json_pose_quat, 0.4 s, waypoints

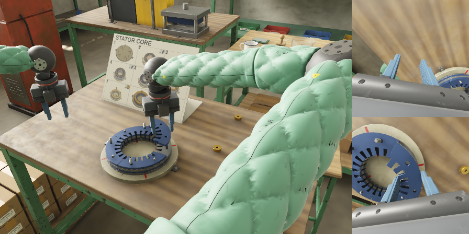R 742 47 97, 0 0 -100, 65 -76 0, 49. L 648 415 115, 1 0 -100, 65 -76 1, 46. Base. Camera 50 -356 677, 74 38 -56, 43 -90 -3
{"right": {"position": [0.742, 0.047, 0.097], "rotation": [0.001, 0.937, 0.349, 0.000], "gripper": 0.049}, "left": {"position": [0.648, 0.415, 0.115], "rotation": [0.002, 0.939, 0.344, 0.003], "gripper": 0.046}, "base": [0.000, 0.000, 0.000]}

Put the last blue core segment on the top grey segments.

{"right": {"position": [0.741, 0.047, 0.070], "gripper": 0.039}}
